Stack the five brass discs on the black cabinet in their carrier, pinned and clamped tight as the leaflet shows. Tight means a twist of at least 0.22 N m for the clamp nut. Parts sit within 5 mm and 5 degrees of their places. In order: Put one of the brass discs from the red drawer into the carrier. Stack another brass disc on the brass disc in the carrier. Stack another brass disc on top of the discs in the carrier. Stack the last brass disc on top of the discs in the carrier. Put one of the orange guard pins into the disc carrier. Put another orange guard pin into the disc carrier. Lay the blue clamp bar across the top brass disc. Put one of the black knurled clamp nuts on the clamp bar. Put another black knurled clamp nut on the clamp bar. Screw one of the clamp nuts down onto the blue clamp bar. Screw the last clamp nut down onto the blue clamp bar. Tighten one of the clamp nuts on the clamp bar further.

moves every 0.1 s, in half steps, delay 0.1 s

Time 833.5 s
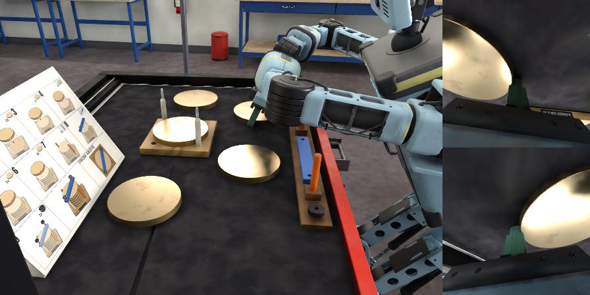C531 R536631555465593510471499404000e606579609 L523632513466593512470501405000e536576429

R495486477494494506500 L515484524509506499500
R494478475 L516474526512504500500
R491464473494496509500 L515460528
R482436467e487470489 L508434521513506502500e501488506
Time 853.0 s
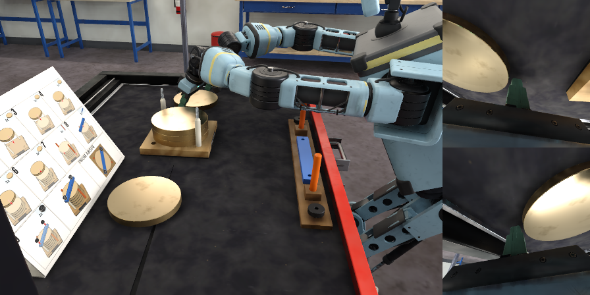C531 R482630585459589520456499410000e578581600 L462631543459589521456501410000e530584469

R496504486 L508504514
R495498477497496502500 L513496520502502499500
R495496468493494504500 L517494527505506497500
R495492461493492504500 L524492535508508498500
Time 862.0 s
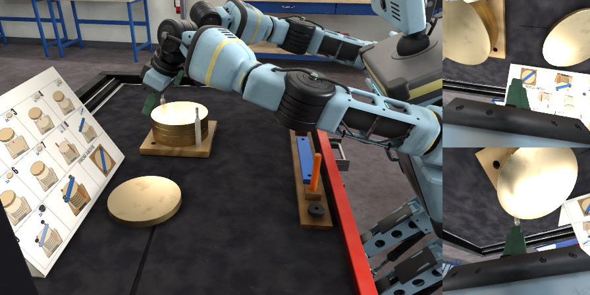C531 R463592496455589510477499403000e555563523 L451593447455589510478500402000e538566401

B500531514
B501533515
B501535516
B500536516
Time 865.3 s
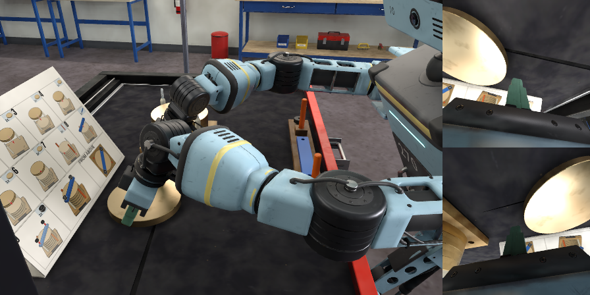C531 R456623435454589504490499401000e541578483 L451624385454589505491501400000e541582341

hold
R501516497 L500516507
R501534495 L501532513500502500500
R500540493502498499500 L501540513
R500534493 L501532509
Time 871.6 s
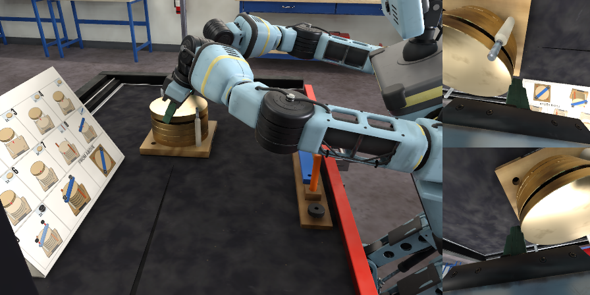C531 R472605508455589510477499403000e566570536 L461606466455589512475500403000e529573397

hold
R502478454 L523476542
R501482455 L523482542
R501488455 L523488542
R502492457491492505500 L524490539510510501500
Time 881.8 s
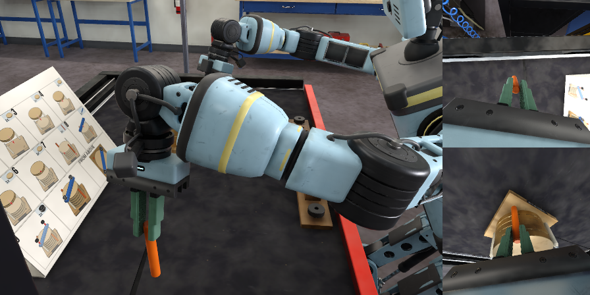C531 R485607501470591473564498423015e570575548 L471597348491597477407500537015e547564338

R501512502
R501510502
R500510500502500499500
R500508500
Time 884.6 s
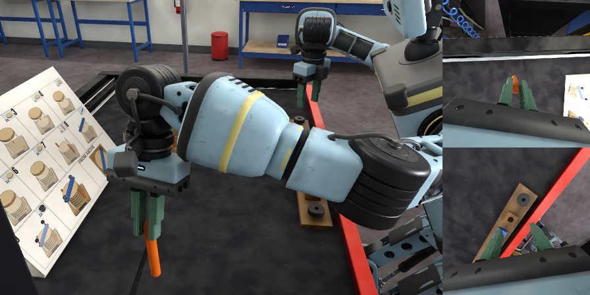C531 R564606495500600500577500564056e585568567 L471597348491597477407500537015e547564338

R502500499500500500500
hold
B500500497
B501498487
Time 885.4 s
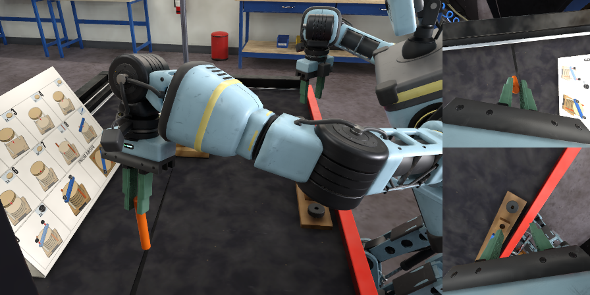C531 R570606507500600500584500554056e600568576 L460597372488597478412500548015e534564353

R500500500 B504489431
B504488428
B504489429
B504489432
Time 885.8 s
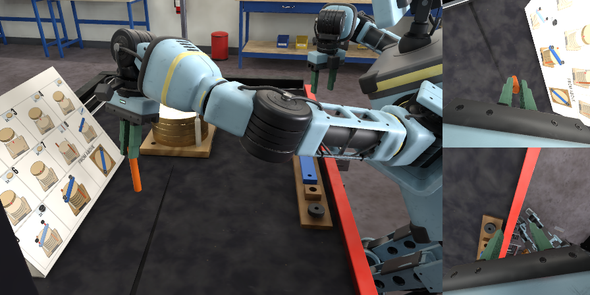C531 R585606526500600500594500535056e629568587 L449597418484597481424500565015e517564384

B504490439
B504492449
B503494461
B502496474
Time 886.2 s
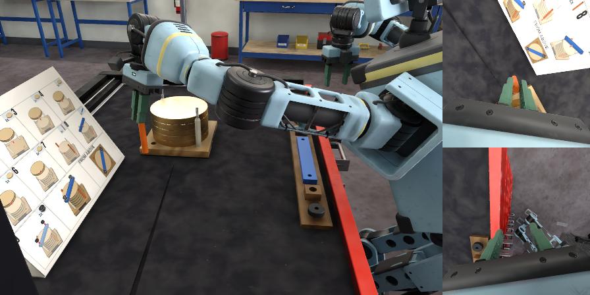C531 R599606538500600500598500520056e652568592 L447597454481597484436500577015e509564409

B500499489
hold
hold
hold
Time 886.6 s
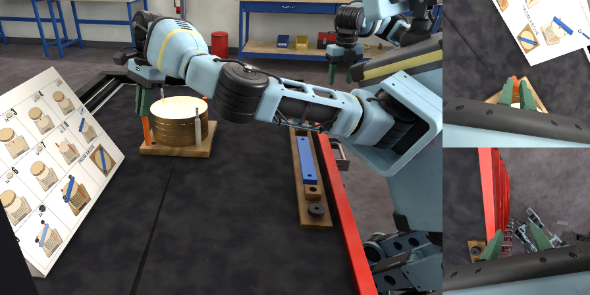C531 R600606539500600500598500518056e655568592 L447597457481597484437500578015e508564412

hold
hold
hold
hold
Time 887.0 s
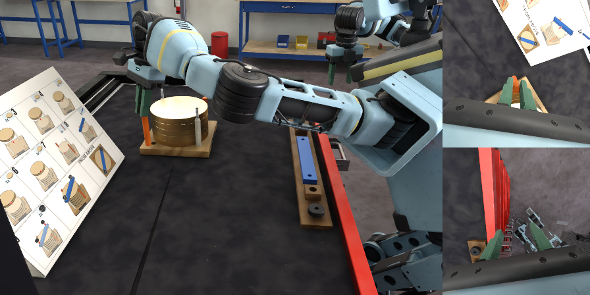C531 R600606539500600500598500518056e654568592 L447597457481597485437500578015e508564411

L498506524
L497512549500498500500
L496514554
L495512545
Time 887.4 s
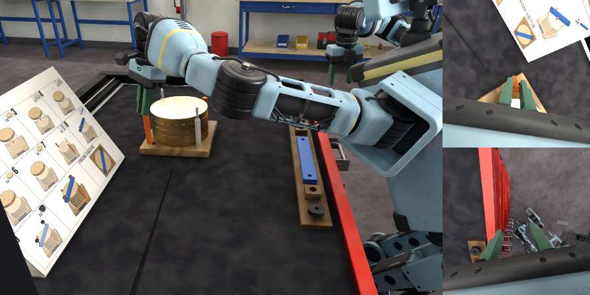C531 R600606539500600500598500518056e654568592 L446599465481597484437500577015e507565419

L497508530
L499502517
L500500507
L499500503
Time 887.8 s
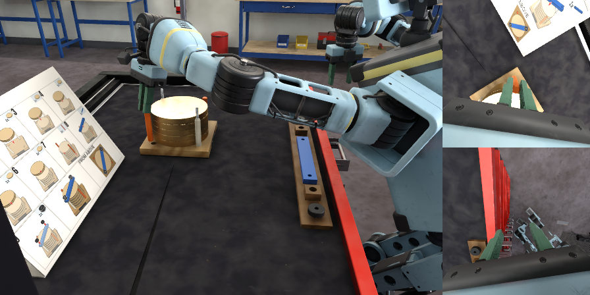C531 R600606539500600500598500518056e654568592 L446600470481597484437500577015e507565423

hold
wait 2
L507506507498498501500
L512512516497498502500
L510512513
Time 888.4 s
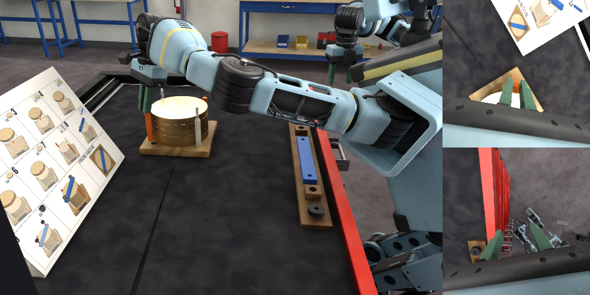C531 R600606539500600500598500518056e654568592 L447601471480597483436500577015e507565424

L502506503
hold
L500500500
hold
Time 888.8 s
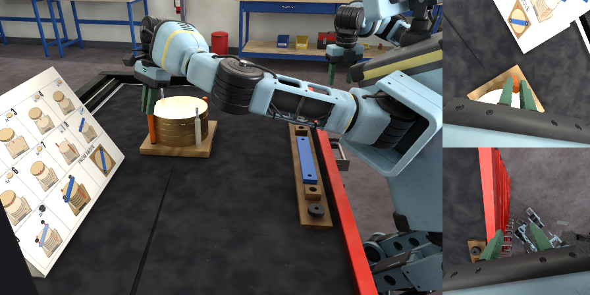C531 R600606539500600500598500518056e654568592 L447602472480596483436500577015e507566424

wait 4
L501502502
L501504502
L500504500
L500504500
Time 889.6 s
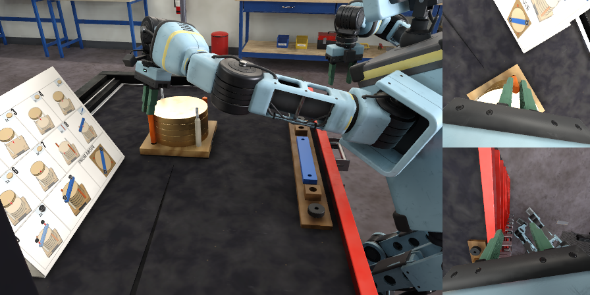C531 R600606539500600500598500518056e654568592 L447603472480596483436500577015e507566424

L500506500
L500508500
L500510500
L500512500
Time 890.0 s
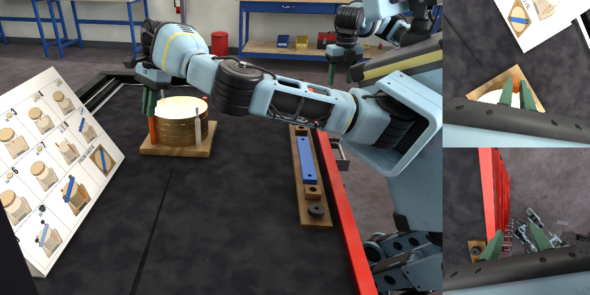C531 R600606539500600500598500518056e654568592 L447604472480596483436500577015e507567423

L500512500
L500512500
L500510500
L500510500
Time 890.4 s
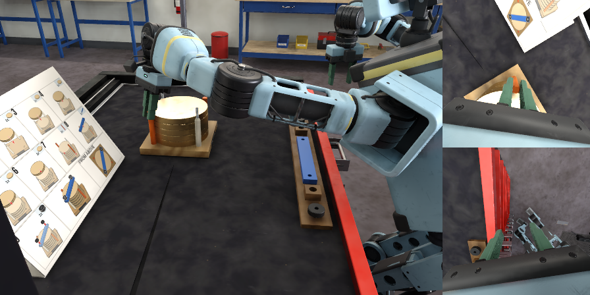C531 R600606539500600500598500518056e654568592 L447607472480596483436500577015e506568423

L500508500
hold
L500502500
hold
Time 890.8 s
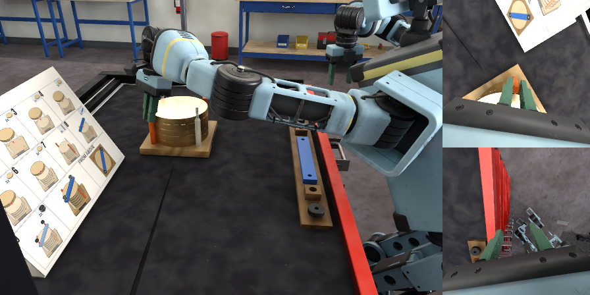C531 R600606539500600500598500518056e654568592 L447608472480596483436500577015e506568422

L500500500500500500521
hold
hold
L500490500
L500478500
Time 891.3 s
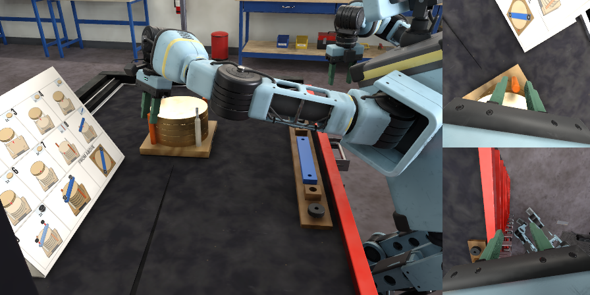C531 R600606539500600500598500518056e654568592 L447608472480596483436500577036e506568423

L508452502e508474502
L521422504500500500503e510460505
L548424510503500498500e507468493
L584456519508498490506e506484471
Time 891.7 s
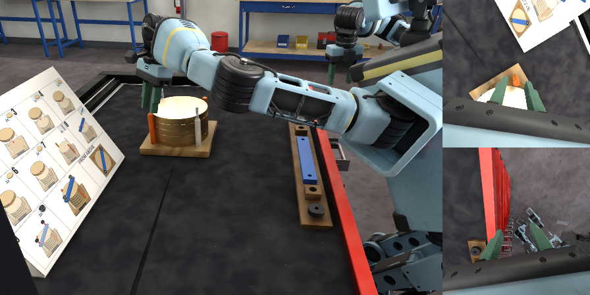C531 R600606539500600500598500518056e654568592 L451596473480597483436500577039e508562423

L604484521512496486500
L610496522514494484504
L611502524513494483500
L614502526513496483504e501508471
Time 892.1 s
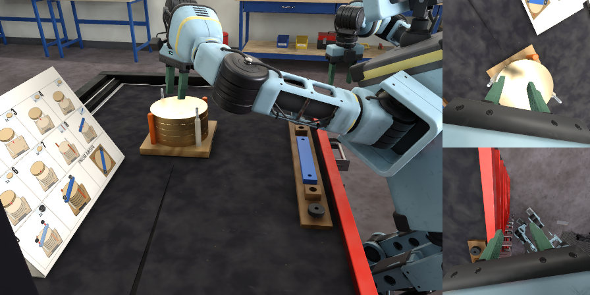C531 R600606539500600500598500518056e654568592 L473592478489599492434499575046e508563414

L614502526513496483500e503500475
L612502526514494484503
L612502526514494484500
L613502525516494483503
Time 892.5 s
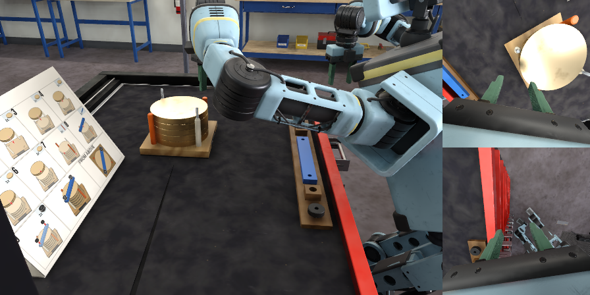C531 R600606539500600500598500518056e654568592 L497592483500600501431499572053e509563410

L613506525516496483500
L612516526513496483500e500504493
L607528526513494483500e500504493
L604540525516494483500
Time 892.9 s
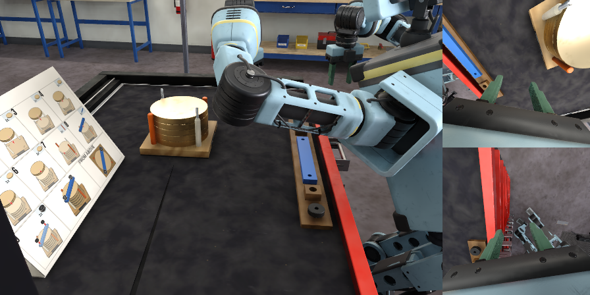C531 R600606539500600500598500518056e654568592 L521594488511599512428499570056e509564408

L602548525517496485500
L601548523515496486500
L602550525514496484500
L602550525516494483500e495514515
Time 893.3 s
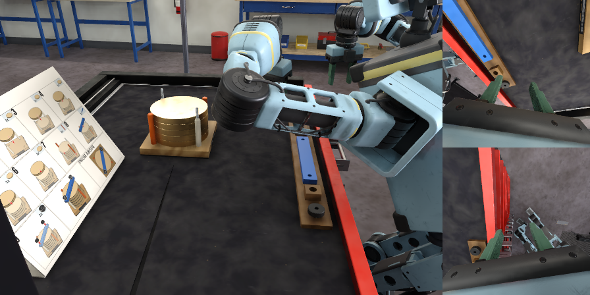C531 R600606539500600500598500518056e654568592 L543604493520595523426499567056e508568409

L601550523517494485500e495510519
L601550523517496485500
L576536517512498488500
L536518509506498494500
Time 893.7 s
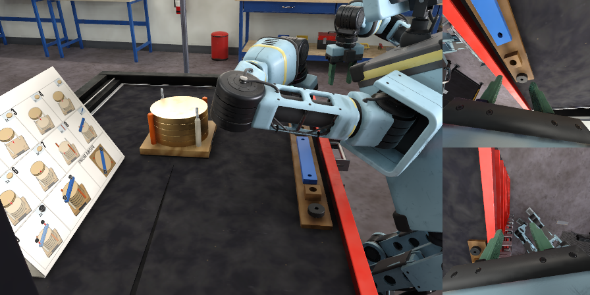C531 R600606539500600500598500518056e654568592 L564615497528590534424500564056e506571415

L508504502
hold
hold
B500500504
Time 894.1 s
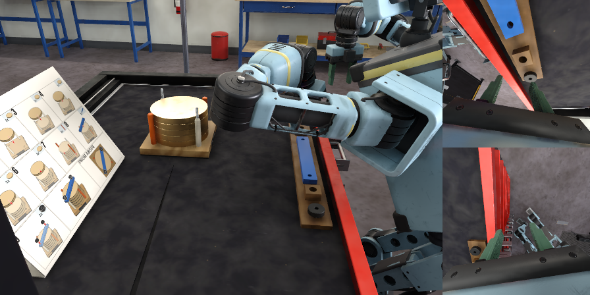C531 R600606539500600500598500518056e654568592 L567616498529589535423500564056e506571415

B501499514
B501498527
B501497541
B502496552
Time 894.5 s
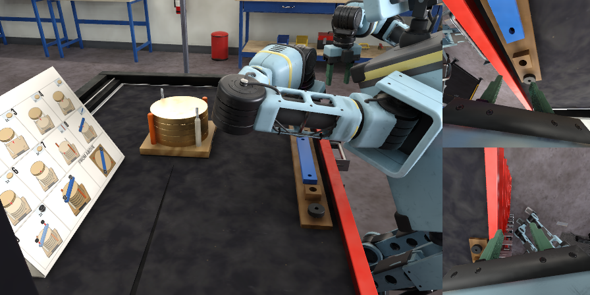C531 R596606537500600500597500523056e644568593 L565616494527589537420500559056e510571406

B503495561
B503494568
B503494572
B503494573
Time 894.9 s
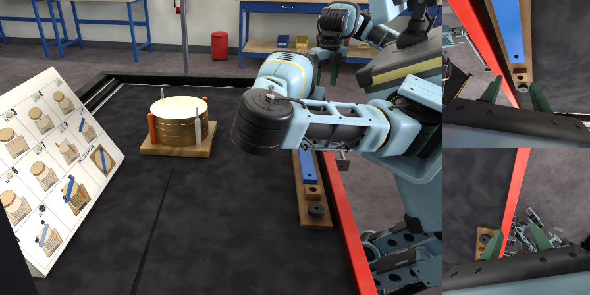C531 R582606529500600500591500542056e617568593 L559616481519589542410500543056e523571382

B503495573
B502495569
B502495562
B502496554
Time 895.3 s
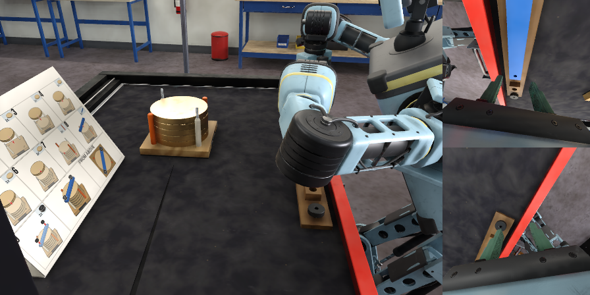C531 R568606516500600500580500560056e590568587 L557616464510589545403500522056e542571361

B502497543
B501498531
B501499517
hold
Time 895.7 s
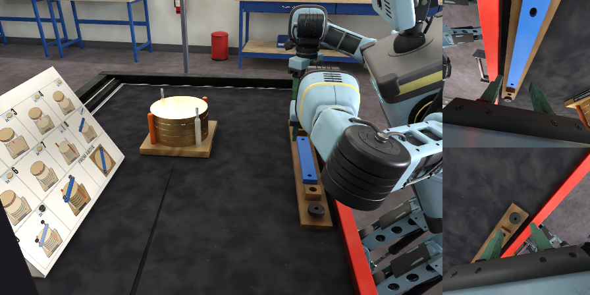C531 R562606508500600500572500569056e578568582 L557616455505589546401500511056e553571353

hold
hold
hold
hold
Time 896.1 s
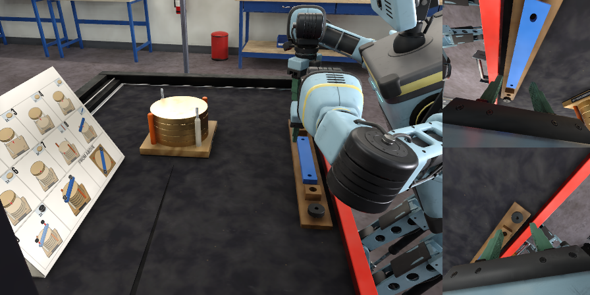C531 R562606508500600500572500569056e578568582 L557616455505589546401500510056e552571353

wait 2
L503534505
L504566510500502500491
L501566506
L501546502
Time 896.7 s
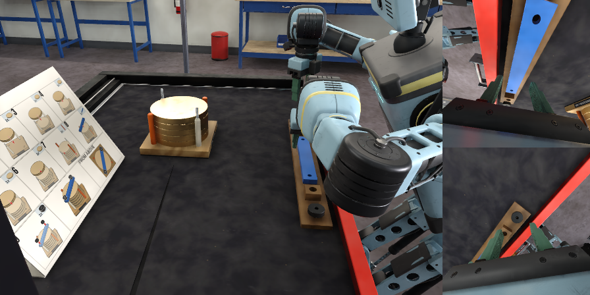C531 R562606508500600500572500569056e578568582 L557623456505589546401500511051e551574354

L502526499
L500508500498500501500
hold
L500500500500500500460
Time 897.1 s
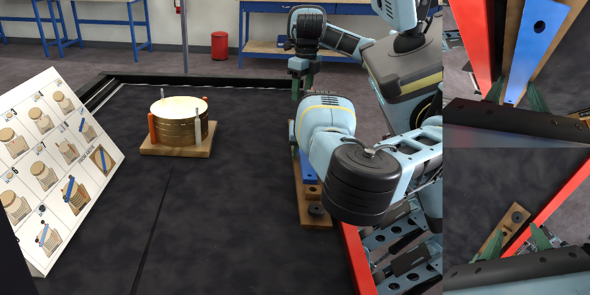C531 R562606508500600500572500569056e578568582 L557629456505589545401500511047e550578354

L500500500500500500460
L500500500500500500462
hold
L500498500
L500490500
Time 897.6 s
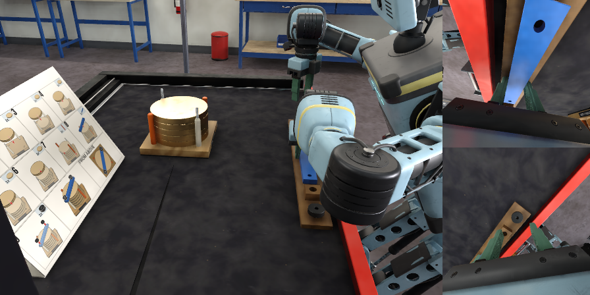C531 R562606508500600500572500569056e578568582 L557629456505589545401500511034e550578354

L500478500
L500464500e503476501
L494448501500498500500e505468501
L467434511500490500500e499466510
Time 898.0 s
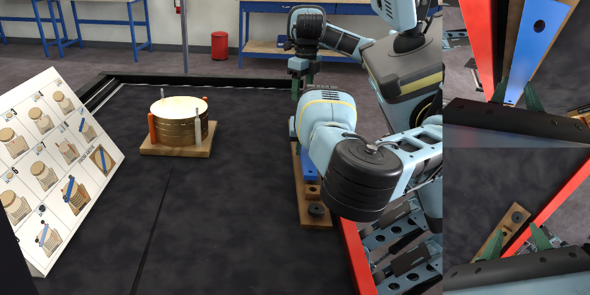C531 R562606508500600500572500569056e578568582 L557624456505589545401500511034e551573354

L437428524502482499500e491466524
L422424529502478499500e488464531
L420420530500476500500e487460536
L422420529500476500500e488458538
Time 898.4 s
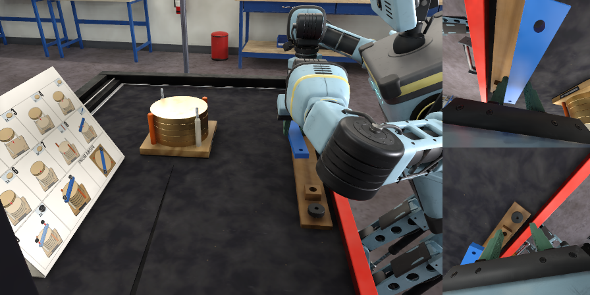C531 R562606508500600500572500569056e578568582 L544608461499589546400500498034e548566361

L421426527501476502500
L414436529501476502500
L408448533501476502500
L398466536500476500500e479484557
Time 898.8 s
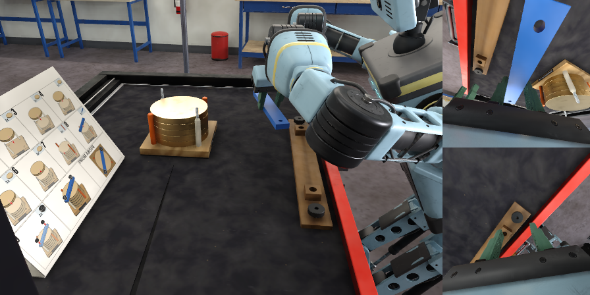C531 R562606508500600500572500569056e578568582 L526593468491589545402500480034e545559371

L396484537500476500500e479486562
L395496539501478502500e480492564
L392500538501476502500e481498568
L391502536501476502500e482500574
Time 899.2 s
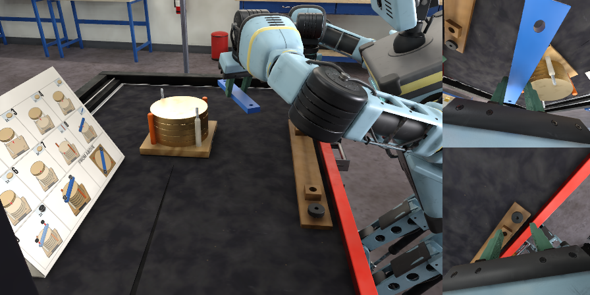C531 R562606508500600500572500569056e578568582 L506590475485589543406501465034e541557381

L395502536499476503500
L400504535499478503500
L404504535501478502500
L414508529501478502500
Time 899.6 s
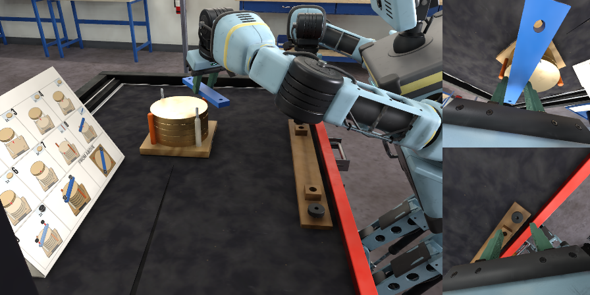C531 R562606508500600500572500569056e578568582 L480590485477589539415501448034e537559405

L432516523499480503500
L451514516499486503500
L470508509501492502500
L488504503
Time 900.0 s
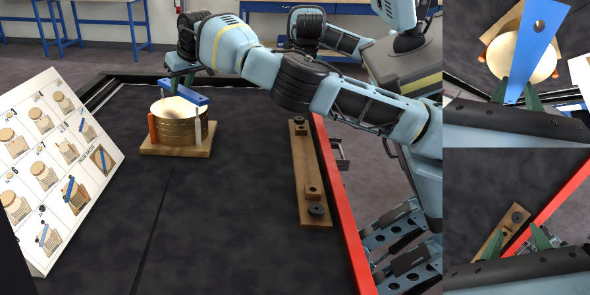C531 R562606508500600500572500569056e578568582 L467593489472589536422500437034e538562418

hold
hold
L500498500
hold
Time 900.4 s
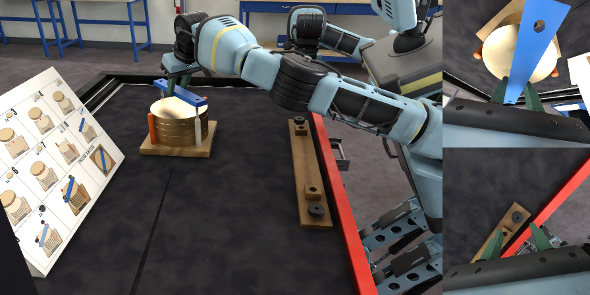C531 R562606508500600500572500569056e578568582 L466593489471589536423500437034e538562419

hold
hold
L499506505498500501500
L497514511497502502500
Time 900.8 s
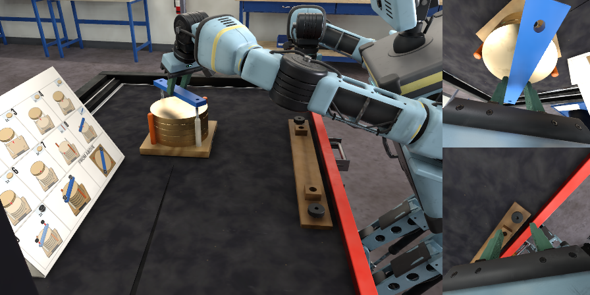C531 R562606508500600500572500569056e578568582 L466594490471589536423500437034e538562419

L498512508
L499504503
hold
hold
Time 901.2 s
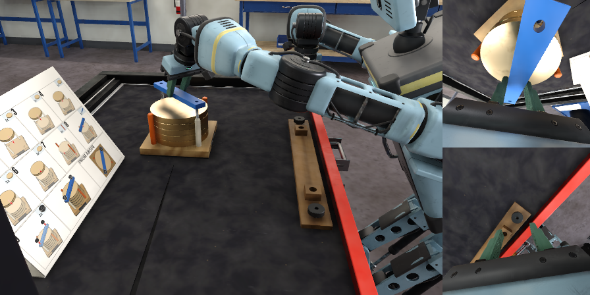C531 R562606508500600500572500569056e578568582 L466596491470589535422499437034e538563421

hold
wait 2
L501500497
L501502497501500497500
L502504499
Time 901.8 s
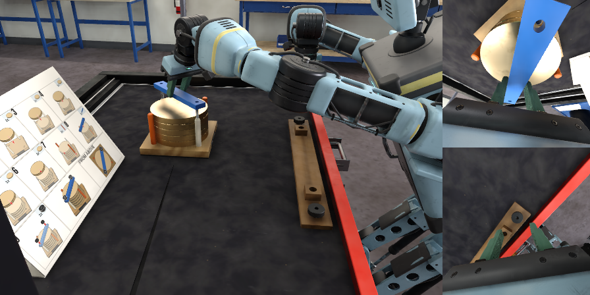C531 R562606508500600500572500569056e578568582 L466596491471589535422499437034e538564421

L501504502
L500502500
L502502499
L501504497
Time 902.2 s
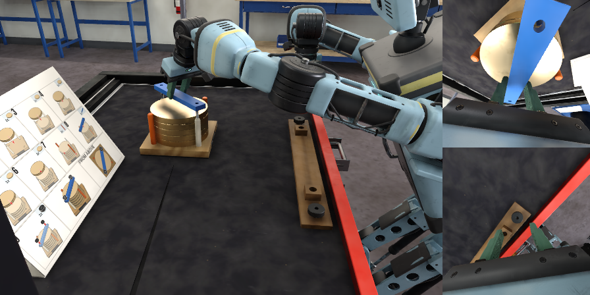C531 R562606508500600500572500569056e578568582 L466597491472589535422500437034e537564421

L499508498
L500510500
L501510502e500500496
L502508499e498496497
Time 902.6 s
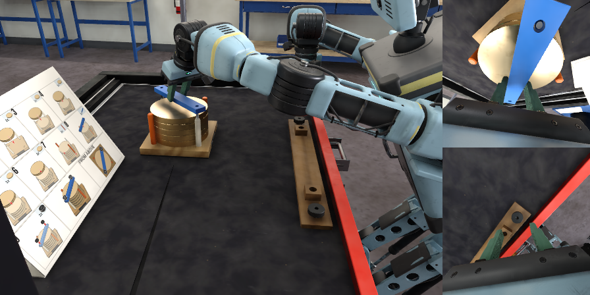C531 R562606508500600500572500569056e578568582 L466600491472589535422500437034e537565420

L501508497
L500510500
L500510500
L500510500
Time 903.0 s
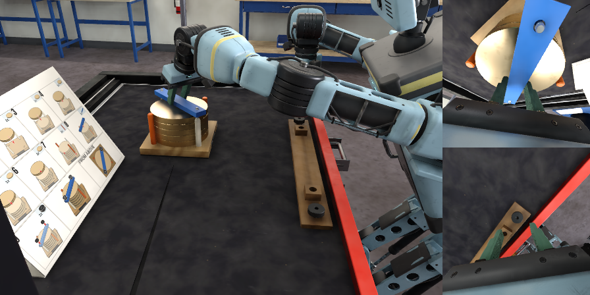C531 R562606508500600500572500569056e578568582 L466602491472589535422500438034e537566419

L502510499
L502510499
L502506499
hold
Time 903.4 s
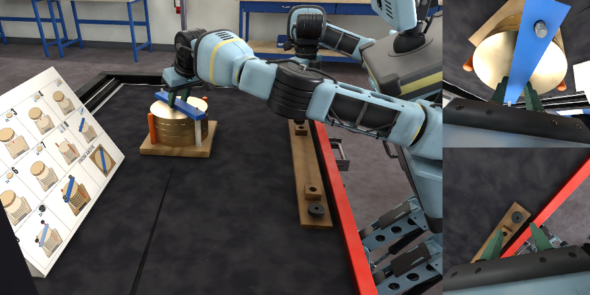C531 R562606508500600500572500569056e578568582 L466604491471589535422500437034e536566418

L500502500
hold
L500504500500500500520
R500512500500482500500
R500530500500456500503 L502502499
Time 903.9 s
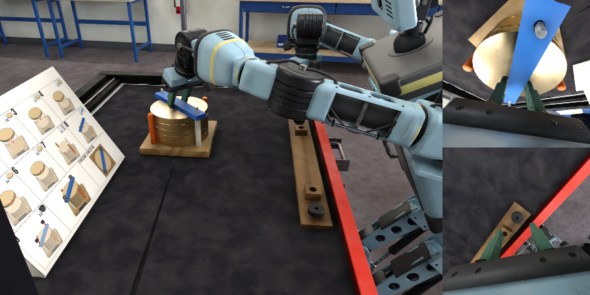C531 R562607508500600500568500573056e577569582 L465604490471589535422499437051e536566417

R500542500499442498500 L504492502
R501544502499440498500 L504478502499500498500
R501540502500442500500 L510450489
R500534500500448500503e499522503 L524430474
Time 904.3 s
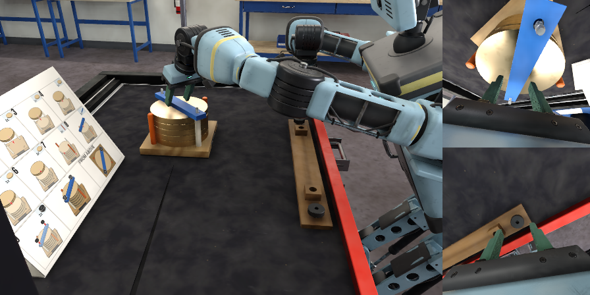C531 R562616508500600500531500595056e576578582 L467599490472589535422500437054e537564417

R501526497500462500503 L544440452499494498500
R502516499500478500500 L560472433494484494500e509462403
R500508500500490500500 L569496421492478491500e513468398
R500502500500496500500 L576502416492478491500e518470402
